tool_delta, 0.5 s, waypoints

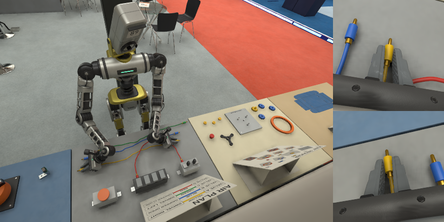R -427 986 368, -76 58 -29, -36 0 93, 14. L 142 986 586, 77 59 26, 32 0 -95, 14. Base. Camera 1001, 6 75 66, 100 -8 0

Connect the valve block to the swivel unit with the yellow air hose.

R531489470521500485486 L524512462480500514486 B500500500
